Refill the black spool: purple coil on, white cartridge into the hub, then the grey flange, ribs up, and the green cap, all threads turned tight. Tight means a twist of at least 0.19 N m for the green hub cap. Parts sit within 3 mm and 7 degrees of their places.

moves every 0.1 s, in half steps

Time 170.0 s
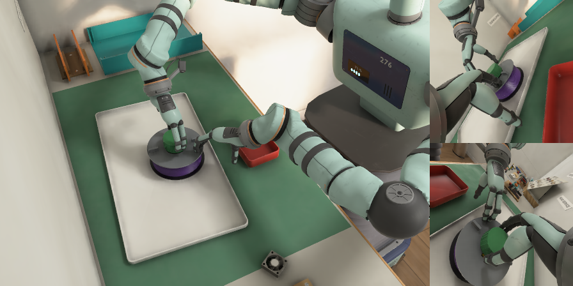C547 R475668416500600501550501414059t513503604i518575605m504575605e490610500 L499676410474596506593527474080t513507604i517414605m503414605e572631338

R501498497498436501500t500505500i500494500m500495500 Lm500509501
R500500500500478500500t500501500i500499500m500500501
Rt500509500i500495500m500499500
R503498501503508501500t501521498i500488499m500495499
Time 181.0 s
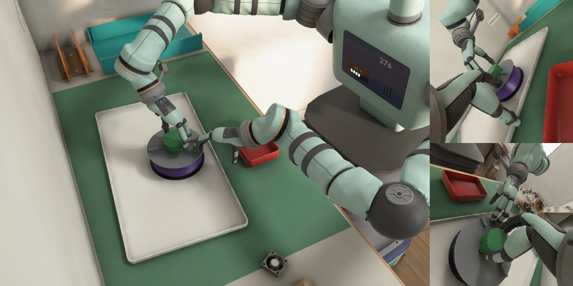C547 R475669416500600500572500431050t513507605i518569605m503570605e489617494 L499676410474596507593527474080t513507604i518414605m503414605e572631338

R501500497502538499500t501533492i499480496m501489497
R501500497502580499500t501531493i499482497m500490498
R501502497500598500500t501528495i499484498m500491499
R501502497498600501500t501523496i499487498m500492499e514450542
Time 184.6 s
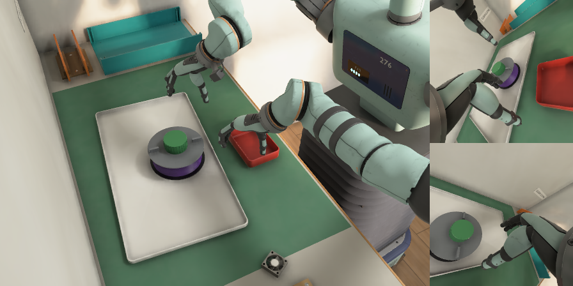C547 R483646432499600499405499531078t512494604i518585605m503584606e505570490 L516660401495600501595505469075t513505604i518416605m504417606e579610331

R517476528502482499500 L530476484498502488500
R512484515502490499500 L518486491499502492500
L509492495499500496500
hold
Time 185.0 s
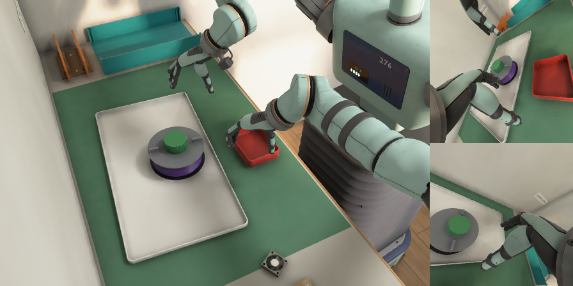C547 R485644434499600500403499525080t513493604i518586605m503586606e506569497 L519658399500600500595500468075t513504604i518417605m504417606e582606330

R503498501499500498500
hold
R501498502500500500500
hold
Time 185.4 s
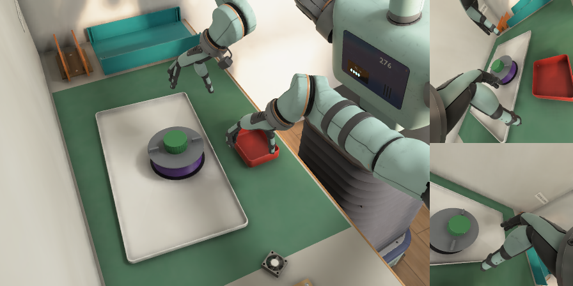C547 R485644434500600500403500525080t513493604i518585605m503586606e506569497 L519658399500600500595500468075t513504604i518417605m504417606e582605330

hold
hold
hold
L503498501
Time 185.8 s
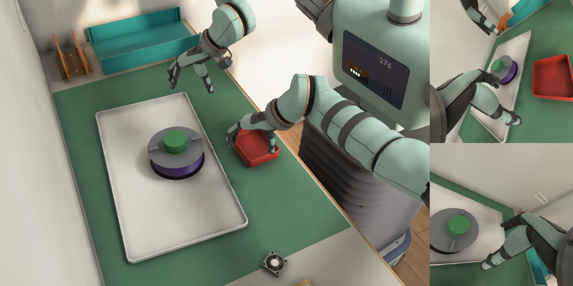C547 R485644434500600500403500525080t513493604i518585605m503586606e506569497 L519658399500600500595500468075t513504604i518417605m504417606e582605330

hold
hold
hold
hold
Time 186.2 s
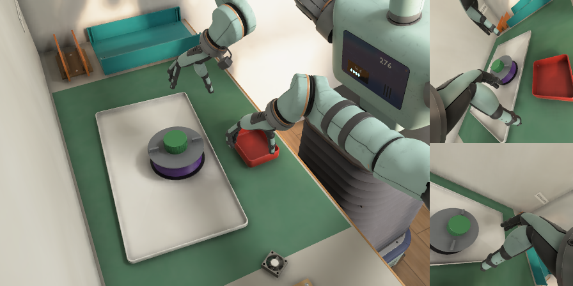C547 R485644434500600500403500525080t513493604i518585605m503586606e506569497 L519658399500600500595500468075t513504604i518417605m504417606e582605330

done
